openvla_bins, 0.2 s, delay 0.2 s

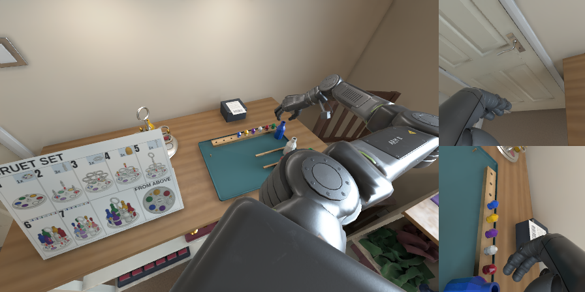R 304 -131 772, 4 39 92, -98 -15 11, 33, tips 15 23 125, 24 70 125, 6 71 125, -10 41 66, -21 39 60. L -582 33 151, -2 68 73, 81 44 -39, 96, tips 15 12 123, 21 -106 124, 4 -106 125, -13 -107 122, -28 -104 102. Base. Head -54 46. Camera 604, 2 -68 -73

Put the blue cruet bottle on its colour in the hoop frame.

129 133 133 128 128 128 88 128 128 128 128 128 128 128 128 128 128 128 128 128 128 128 128 128 128 128 128 128 255 128 128 128 128 128 128 128 128 128 128 128 128 128 128 128 128 128 128 128 128
